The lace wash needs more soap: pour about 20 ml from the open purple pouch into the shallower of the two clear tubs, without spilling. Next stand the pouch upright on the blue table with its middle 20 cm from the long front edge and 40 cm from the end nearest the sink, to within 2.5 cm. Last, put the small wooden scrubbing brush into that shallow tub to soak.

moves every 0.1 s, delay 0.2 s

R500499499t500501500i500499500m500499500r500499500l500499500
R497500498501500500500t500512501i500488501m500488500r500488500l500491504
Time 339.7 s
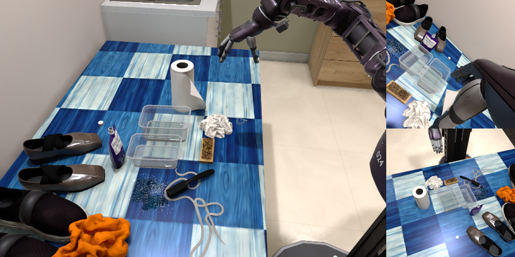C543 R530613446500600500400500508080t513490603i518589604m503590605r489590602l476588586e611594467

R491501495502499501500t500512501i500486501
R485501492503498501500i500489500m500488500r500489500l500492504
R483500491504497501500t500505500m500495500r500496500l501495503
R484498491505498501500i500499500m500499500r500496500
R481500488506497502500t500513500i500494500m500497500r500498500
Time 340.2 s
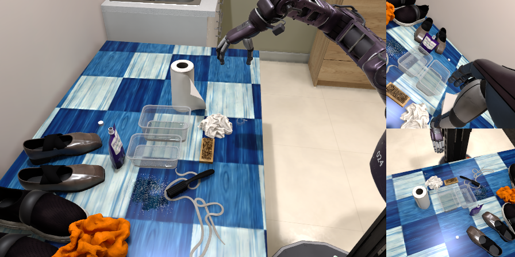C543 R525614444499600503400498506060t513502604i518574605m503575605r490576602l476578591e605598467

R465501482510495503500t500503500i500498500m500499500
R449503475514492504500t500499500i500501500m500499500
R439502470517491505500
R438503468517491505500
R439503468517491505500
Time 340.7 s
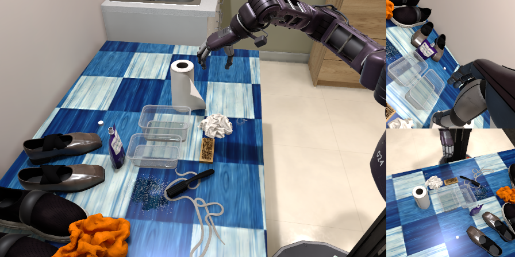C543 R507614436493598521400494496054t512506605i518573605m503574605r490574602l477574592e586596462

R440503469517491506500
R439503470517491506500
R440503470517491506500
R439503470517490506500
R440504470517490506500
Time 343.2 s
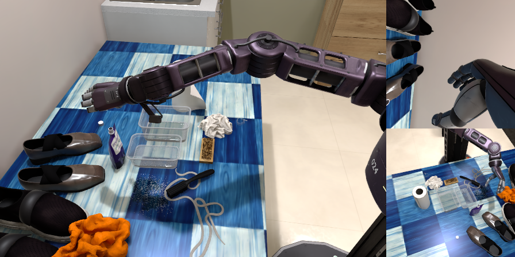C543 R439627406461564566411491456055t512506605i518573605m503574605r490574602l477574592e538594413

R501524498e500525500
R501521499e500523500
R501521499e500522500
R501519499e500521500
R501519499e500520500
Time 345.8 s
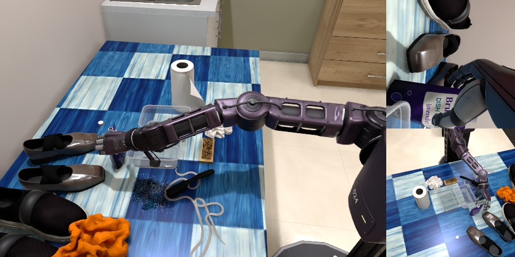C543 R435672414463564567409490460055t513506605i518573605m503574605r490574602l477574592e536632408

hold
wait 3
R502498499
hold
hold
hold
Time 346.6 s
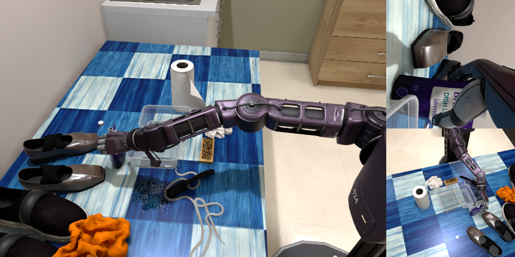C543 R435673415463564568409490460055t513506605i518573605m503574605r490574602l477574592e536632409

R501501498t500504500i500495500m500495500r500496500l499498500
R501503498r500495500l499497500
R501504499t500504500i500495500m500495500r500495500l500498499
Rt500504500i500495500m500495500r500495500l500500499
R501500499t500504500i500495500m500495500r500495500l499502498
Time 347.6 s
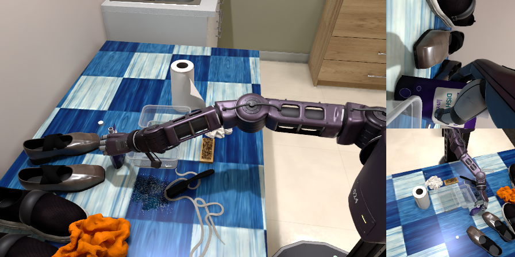C543 R435674415463564567409490460033t513515605i518561605m503561605r490562602l477574591e536633408

Rt500505500i500495500m500495500r500494500
Rt500505500i500495500m500495500r500494500
Rt500500499i500499500m500494500r500494500
Rt500503499i500498499m500499499r500495500l500498500
Rt501511497i500495498m500498498
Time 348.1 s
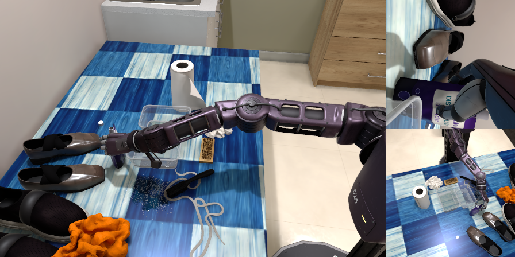C543 R435674415463564567409490460023t513518605i518555606m503555606r490553603l477575591e536633408

R501493499t501518495i500492497m500498498r500497499l500498501
R501483499498501500500t502519495i500492498m500497499r500496499l500498501
R502467499496502500500t501515496m500497499r500495498
R503452499495503501500t500506498i500496499m500497499r500498499l500501500
R505445498491505501500t500504500i499496499m500496500r500499500l500501500
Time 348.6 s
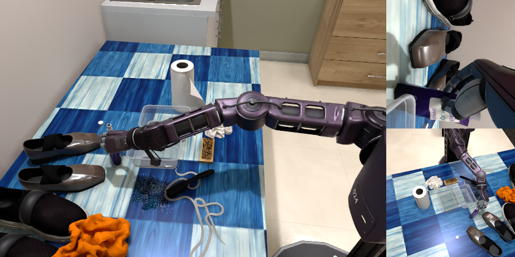C543 R435669415464566566408489461002t514535600i518547603m503551604r489548602l477572592e536630409

R509446495485508502500i499495499m500497500l500501500
R513459492480512503500t500505499m500498500l500501500
R515477490478514503500t500506498i500494499m500497500r500498499
R516494490477514503500t500507498i500493498
R517502489476514503500m500497499
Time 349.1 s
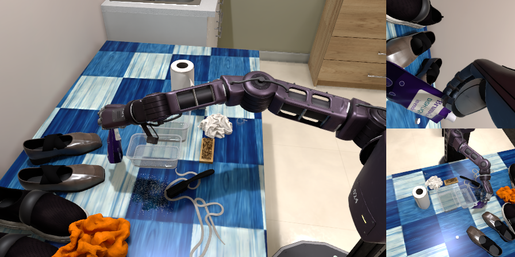C543 R440648413471580553405478480000t514536601i517547604m503548604r489547602l476574592e539617414

R518505489476514503500t501508497i500492497m500497499
R518507489476514503500
R517509489476514503500
R517511490477514503500t500509496i499492497
R516512490478513503500
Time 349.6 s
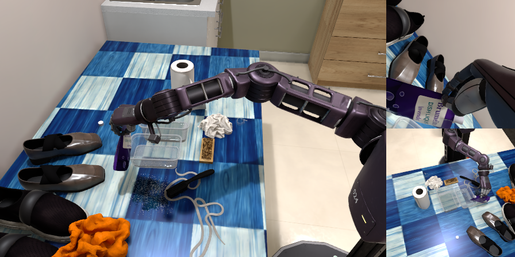C543 R448652407475594524405472512000t514536602i518546604m503546604r489547601l476574592e543617422

R515512491480511503500
R513511492483510502500
R511509493486508502500
R507506495490506501500
hold
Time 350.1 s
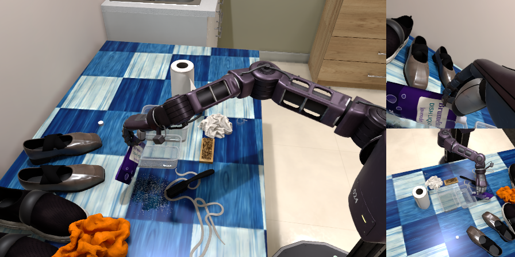C543 R454657402473596498411476538000t514536602i517546605m503546604r489547601l476574592e546621429

R502500499i500491497
hold
hold
hold
hold
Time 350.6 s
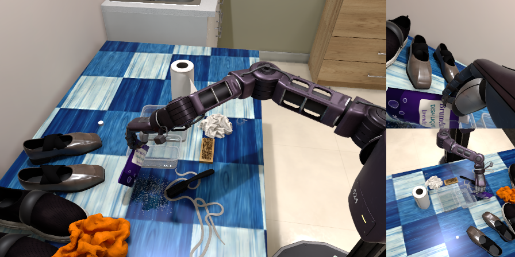C543 R455658402472596494412477542000t513536602i517546605m503546604r489547601l476574592e546622430

Rt501509496i500490496m500498500
hold
hold
hold
Ri499495497m501496498
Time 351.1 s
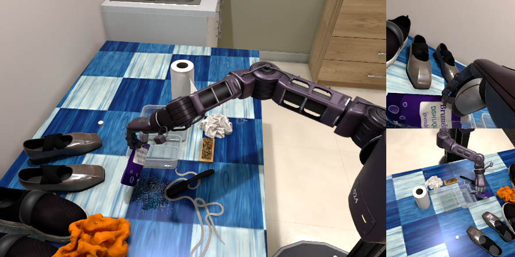C543 R455658402472596494412477541000t513538601i518542604m503546605r489546601l476574592e546622430

Rt502506498i499495498
hold
Ri500493497m500498499
Rt501494504i501498501m499498502r500497501l501496500
Rt501495504
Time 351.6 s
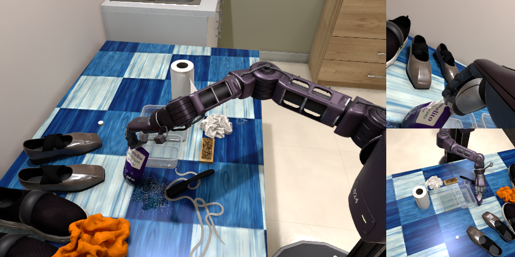C543 R455658402472596494412477541000t512539601i517544605m504544604r489546601l476574592e546622430

Rm500498501r500497501
Rt500502501r500498500l500497499
Rt501505498i499495498m500498498l500488500
R500499498t501505498m500499499r500501500l500488500
R498499497t501495500i500506501m500509501r499509502l500495501
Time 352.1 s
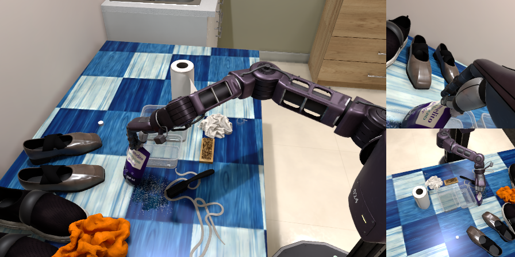C543 R455658402472596494412477541000t512535605i518543606m503542605r489543602l477565592e546622430

R495498495t500480501i501520502m499521502r499520502l500509501
R493497493t500472500i500526500m500528500r498526500l500515500
R491496492t500477500r501517499l501509499
R490496492i499513498m501512498r501510498l501505499
R490494492m500505499r501506499l500503499
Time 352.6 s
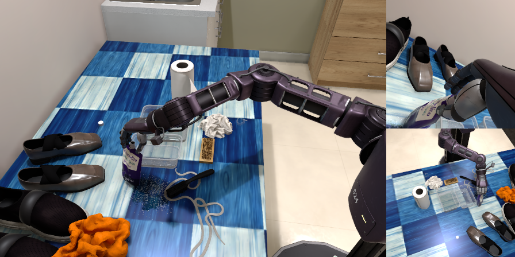C543 R452658400473596494412477541043t512511605i518566606m503568606r488568603l477572593e544621427

R492490493m500502500
R494487494501499500500r500502500
R498488495504497500500
R500491495507493500500
R503491495511490500500
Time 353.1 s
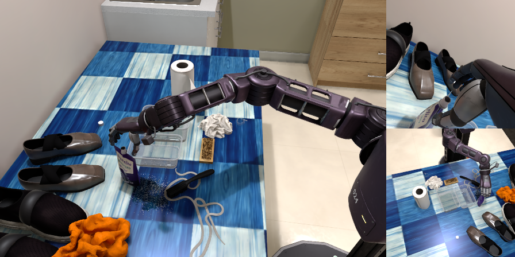C543 R448653397473596496411477540054t513506605i517572605m503573605r489573602l477573592e542620421

R503490495514488500500
R504489495516486500500
R504490494516486500500
R505492494516486500500
R505494494516486500500
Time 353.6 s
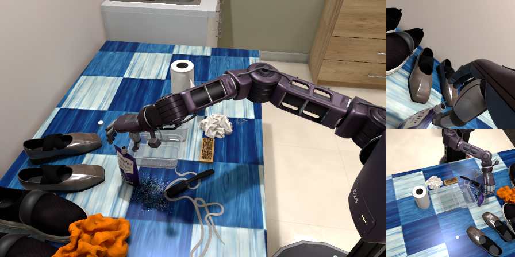C543 R449649395472595512406471515054t513506605i517572605m503573605r489573602l477573592e542616421

R506498494516486499500
R506500494516486499500
R507502494516486499500
R507502494515486500500
R507503494516486500500
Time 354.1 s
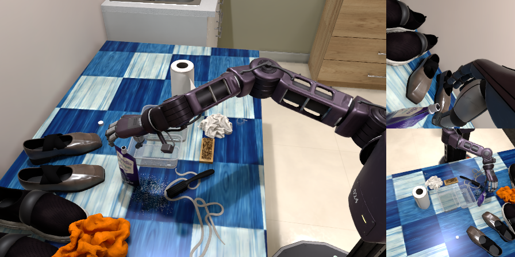C543 R451648394468590530405472485054t513506605i517572605m503573605r489573602l477573592e543614423

R507503494516486500500
R507503494516486499500
R507503494515486499500
R507503494515486499500
R507503494516486500500
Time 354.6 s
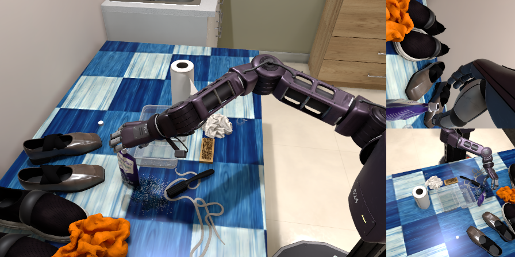C543 R454650392460580544412480457054t513506605i517572605m503573605r489573602l477573592e545612424

R507503495516486500500
R506503495514487500500
R506503496512489499500
R505502497510491499500
R504501497508493500500
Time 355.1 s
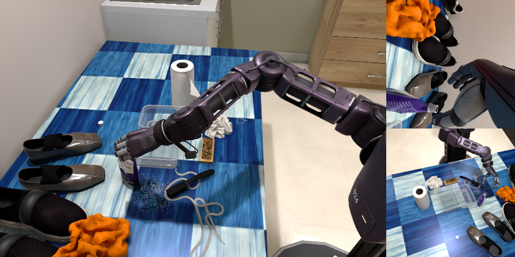C543 R457651390450569552424494435054t513506605i517572605m503573605r489573602l477573592e546611426

R503500498506495500500e501494499
R502500498
hold
hold
hold
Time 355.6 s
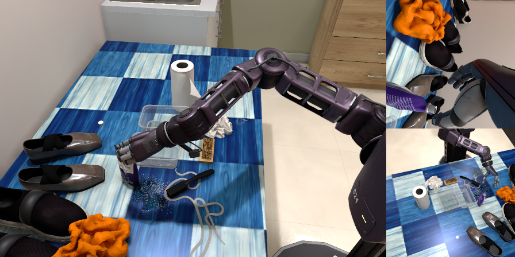C543 R457651389446564554429500429054t513506605i517572605m503573605r489573602l477573592e546609426

R502512501502498502500
R504525502504496504500
R505539504505494506500
R504545505506493507500
R497544508505494506500
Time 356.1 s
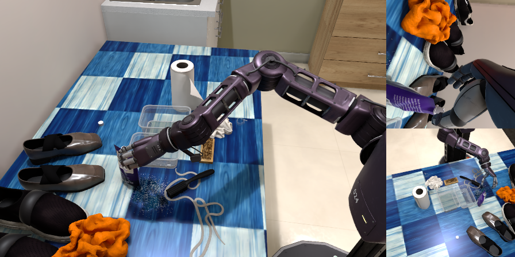C543 R458659390441559554433500426054t513506605i517572605m503573605r489573602l477573592e546614428

R490537511504496504500
R485527513
R486520512
R488513509
R492509506
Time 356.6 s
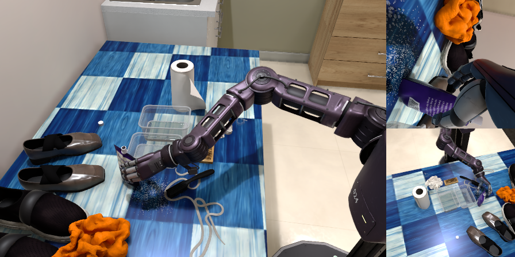C543 R453676396434553553437500422054t513506605i517572605m503573605r489573602l477573592e545627429

R496504503
R499501500
hold
hold
R499499500t500504500i500494500m500495500r500495500l500498499
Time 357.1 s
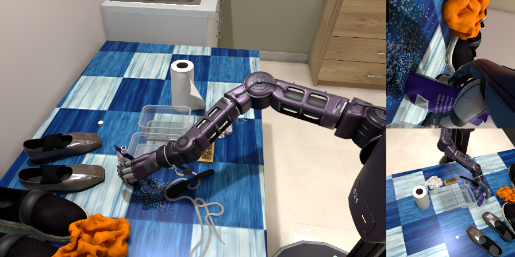C543 R451679397434553553437500422054t513506605i517572605m503573605r489573602l477573592e544629428

R498499501l500498499
Rt500504500i500495500m500495500r500495500l499499499
Rt500504500i500495500m500495500r500495500l499502498
Rt500504500i500495500m500495500r500495500l499503498
Rt500504500i500495500m500495500r500495500l500504499
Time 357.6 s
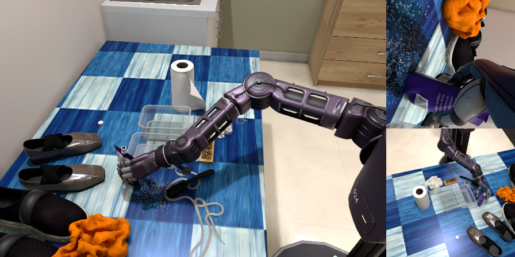C543 R450679398434553553437500422043t513510605i517566605m503567605r489567602l477569593e544629428

Rt500504500i500495500m500495500r500495500l500506499
Rt500504500i500495500m500495500r500495500
Rt500500499i501500500m500495500r500494500
Ri500501500m500497500r500494500
Rt500508499i500496499m500499499l500499500
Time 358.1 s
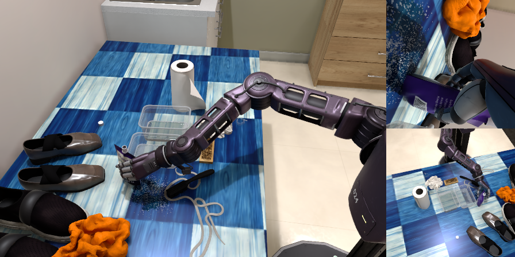C543 R450679398434553553437500422034t513513605i518560605m503560606r489559602l477575591e544629428

Rt501516498i499492499m500498499l500498501
Rt501518497i500492498m500497499r500497499
Rt501513498i500494499m500497499
Rt500511498r501496499l500501500
Rt500511498i500494499
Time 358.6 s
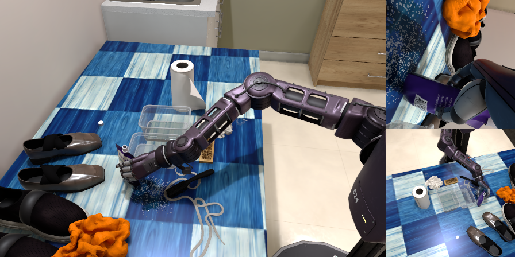C543 R450679398434553553437500422029t513517604i518559605m503559605r489556602l477574592e544629428

Rt500513497i500492498m500496499
R501498499
R501496499t500514497
R501492500i499492498
R501488499r500497499
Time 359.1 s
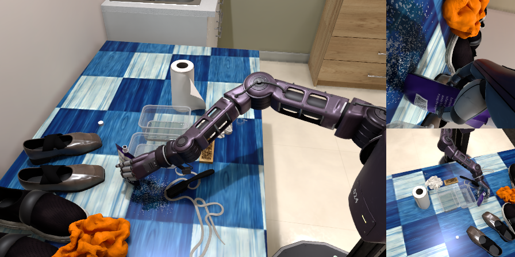C543 R450678398434553553437500422027t513517604i518558605m503557605r490555602l477575592e544629428

R501485499t500514497
R501486499t500515497i500491498m501496499
R501489499t500516496i500490498r500497499
Rt500517496
Rm500496499
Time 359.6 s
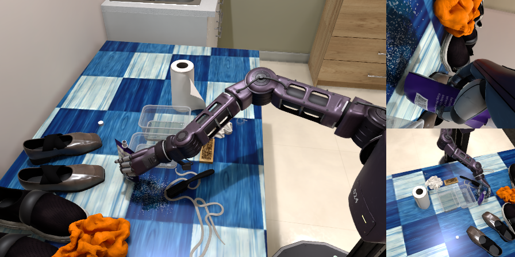C543 R450673398434553553437500422026t513518604i518557605m504557605r489555602l477575592e545625428

hold
hold
R500486499497503499500
R500472498493507498500
R500456497488511497500
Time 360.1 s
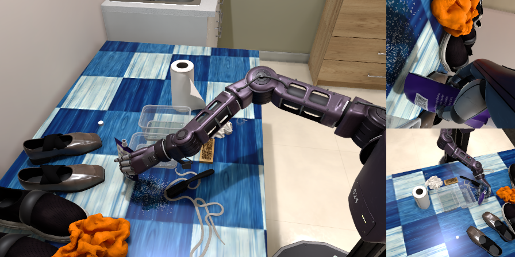C543 R450672398435554553436500423026t513518604i518557605m504557605r489555602l477575592e545624428

R500452496485514496500
R500459497482516496500
R501474498481517496500
R502489500481518495500
R502497501482518495500
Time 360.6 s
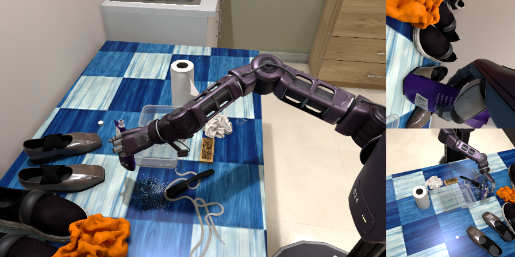C543 R450654397451571550420487441026t513518604i518557605m504557605r489555602l477575592e545613425

R503501501481518495500
R503502501481518495500t499516496
R503502501481518495500
R503503501482518495500
R503504501481518496500
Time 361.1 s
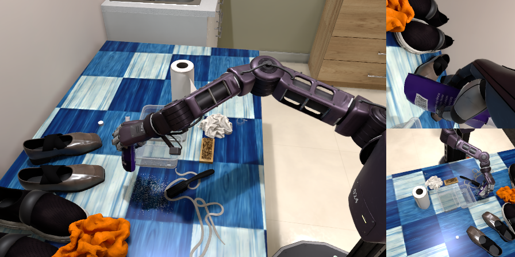C543 R452655398472589536405481474026t513518604i518557605m504557605r489555602l477575592e544614423

R503504502481517496500
R503505502481517495500
R503506502481517495500
R503507502482518495500
R504507502482517496500
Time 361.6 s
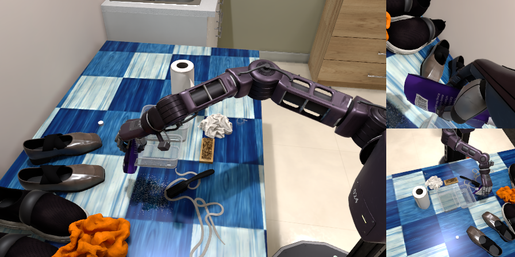C543 R453658398487598512401486508026t513518604i518557605m504557605r489555602l477575592e543616422

R504506502484515496500
R503506502486514496500
R502505501488512497500
R502504500490509498500
R502501500494505499500
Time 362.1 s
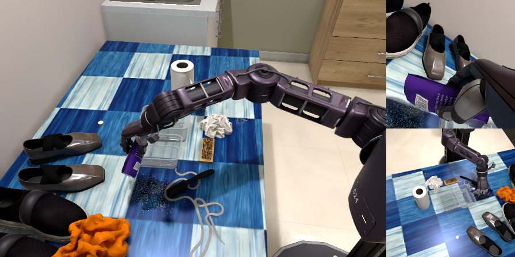C543 R455662398494599488406498535026t513518604i518557605m504557605r489555602l477575592e542619423

R502500500498502499500
hold
hold
hold
R501499502495501504500
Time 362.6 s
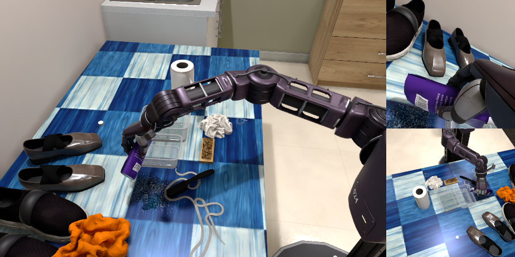C543 R455662399495598483408502539026t513518604i518557605m504557605r489555602l477575592e542620423

R501500505490503508500
R501501508485504511500
R500500508483504513500
R501498508482504513500
R502497508482504513500
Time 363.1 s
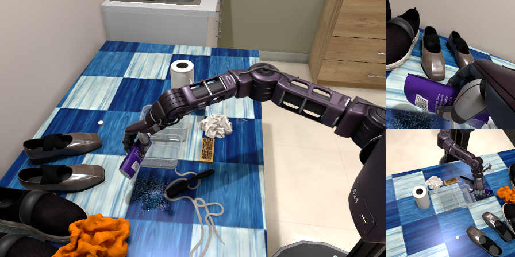C543 R455662401481593467410497543026t513518604i518557605m504557605r489555602l477575592e547623432

R502494509481504512500
R503492509481504512500e517510521
R504491509481503511500
R505491508481503511500
R505493508481502511500
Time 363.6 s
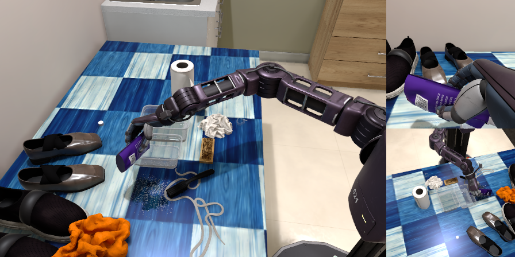C543 R455659405461573443414494551026t513518604i517557605m504557605r489555602l477575592e555629443

R505493508481501511500
R505494507483500511500
R505494507484500510500t501518496m500495499
R505495505486500509500
R504496504489500507500
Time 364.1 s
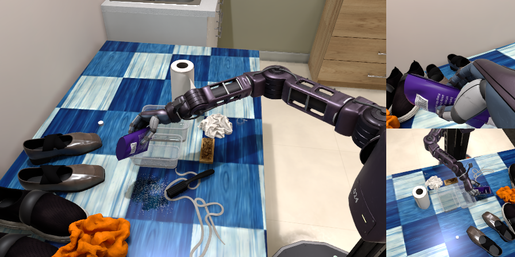C543 R456656408450545426416495554026t513518604i517557605m503557605r489555602l477575592e562636449

R503498501494500504500t501519495i500489497m500494498
hold
R501499499
hold
hold
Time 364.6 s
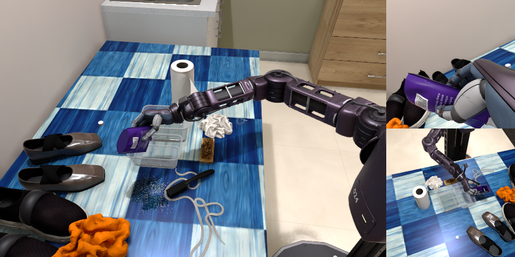C543 R457654409447534422416495554025t513519604i518557605m503556605r489555602l477575592e564640450

hold
hold
hold
hold
hold
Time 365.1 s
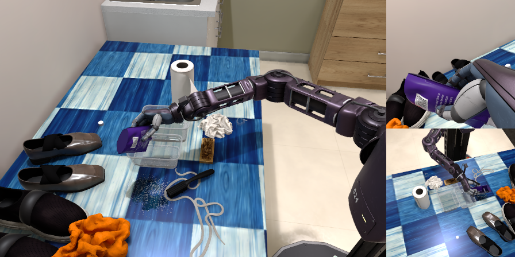C543 R457654409447534422416495554025t513519604i518557605m503556605r489555602l477575592e564640450

hold
hold
hold
hold
hold
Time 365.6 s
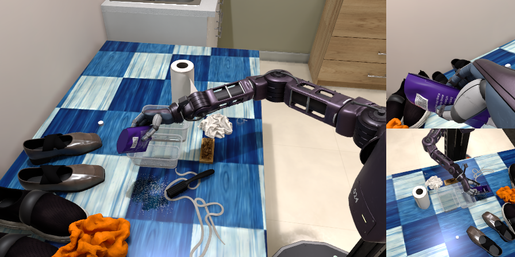C543 R457654409447534422416495554025t513519604i518557605m503556605r489555602l477575592e564640450

hold
hold
hold
hold
hold
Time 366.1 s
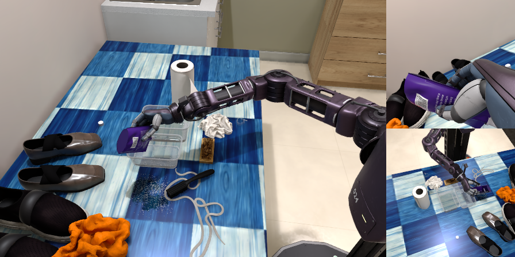C543 R457654409447534422416495554025t513519604i518557605m503556605r489555602l477575592e564640450

hold
hold
hold
hold
hold
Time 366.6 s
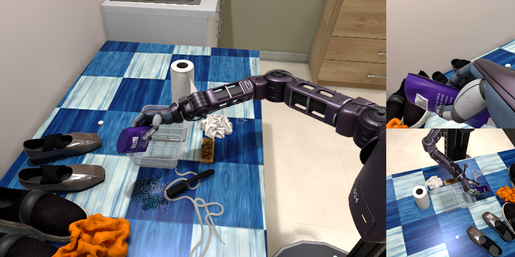C543 R457654409447534422416495554025t513519604i518557605m503556605r489555602l477575592e564640450

hold
hold
hold
hold
hold
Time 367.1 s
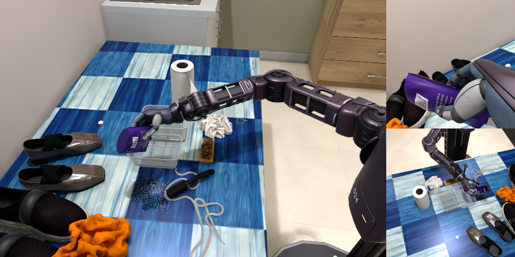C543 R457654409447534422416495554025t513519604i518557605m503556605r489555602l477575592e564640450

hold
hold
hold
hold
hold
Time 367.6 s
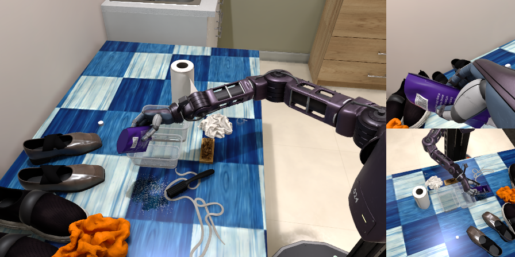C543 R457654409447534422416495554025t513519604i518557605m503556605r489555602l477575592e564640450

hold
hold
hold
hold
hold
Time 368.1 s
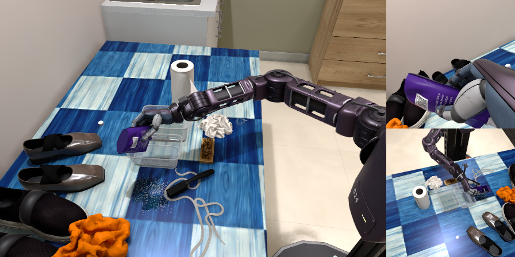C543 R457654409447534422416495554025t513519604i518557605m503556605r489555602l477575592e564640450

hold
hold
hold
hold
hold
